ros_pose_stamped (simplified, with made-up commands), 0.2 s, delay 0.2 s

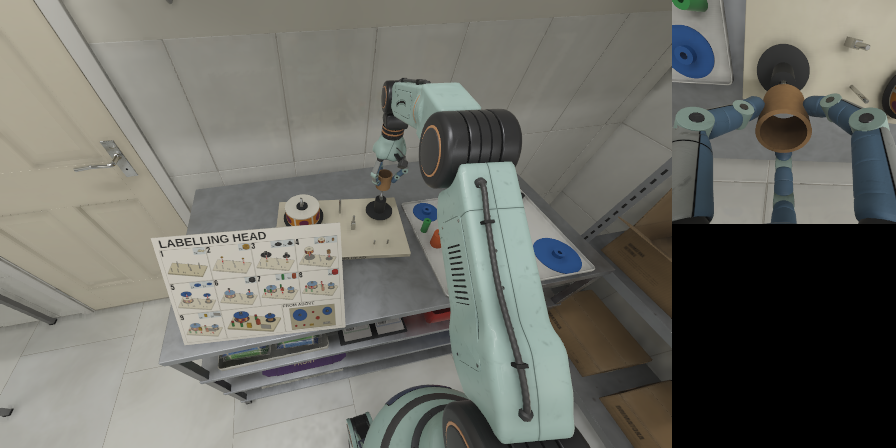R 648 -93 1029, 1 0 -100, 47 88 0, 41, tips 0 -28 146, 25 14 146, -26 14 146. Base. Head -12 50. Camera 44 194 1564, 63 -14 -76, -21 -98 0
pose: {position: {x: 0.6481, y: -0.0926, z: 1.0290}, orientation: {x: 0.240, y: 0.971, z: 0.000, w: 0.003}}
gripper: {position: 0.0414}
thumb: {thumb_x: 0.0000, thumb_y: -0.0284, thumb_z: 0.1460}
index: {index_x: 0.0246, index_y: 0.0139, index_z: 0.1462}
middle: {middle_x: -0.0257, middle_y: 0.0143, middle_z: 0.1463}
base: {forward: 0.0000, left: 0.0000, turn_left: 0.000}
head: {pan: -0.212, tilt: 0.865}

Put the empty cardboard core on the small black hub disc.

pose: {position: {x: 0.6478, y: -0.0938, z: 1.0196}, orientation: {x: 0.240, y: 0.971, z: 0.000, w: 0.002}}
gripper: {position: 0.0267}
thumb: {thumb_x: 0.0000, thumb_y: -0.0187, thumb_z: 0.1427}
index: {index_x: 0.0121, index_y: 0.0071, index_z: 0.1411}
middle: {middle_x: -0.0134, middle_y: 0.0066, middle_z: 0.1419}
base: {forward: 0.0000, left: 0.0001, turn_left: 0.000}
